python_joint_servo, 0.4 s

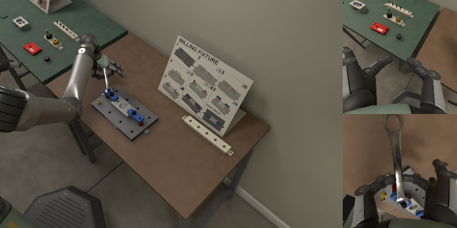R joints 32 -4 -24 67 1 -94 71, 638 -89 78, 11 -13 -99, 64 -75 17, 11, tips 0 -17 130, 23 78 145, 0 12 132, -23 78 145. L joints -28 20 -11 135 27 -58 95, 459 290 175, 75 14 -64, 18 -98 -1, 30, tips 0 24 145, 23 -101 131, 0 -23 146, -23 -100 132. Torso joints 935. Base. Camera -146 -821 1158, 53 26 -81, 43 -90 0
right.servo_j([0.556, -0.067, -0.418, 1.168, 0.009, -1.649, 1.246])
right.gripper.move(0.011)
right.move_thumb(0.000, -0.017, 0.130)
right.move_index(0.023, 0.078, 0.145)
right.move_middle(0.000, 0.012, 0.132)
right.move_ring(-0.023, 0.078, 0.145)
left.servo_j([-0.482, 0.341, -0.190, 2.364, 0.474, -1.006, 1.649])
left.gripper.move(0.030)
left.move_thumb(0.000, 0.024, 0.145)
left.move_index(0.023, -0.101, 0.131)
left.move_middle(0.000, -0.023, 0.146)
left.move_ring(-0.023, -0.100, 0.132)
torso.move(0.935)
base.move(0.000, 0.000, 0.000)

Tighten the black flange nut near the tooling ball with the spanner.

right.servo_j([0.562, -0.086, -0.372, 1.152, 0.002, -1.659, 1.228])
right.gripper.move(0.000)
right.move_thumb(0.000, -0.010, 0.125)
right.move_middle(0.000, -0.003, 0.121)
left.move_index(0.023, -0.103, 0.128)
left.move_ring(-0.023, -0.104, 0.128)
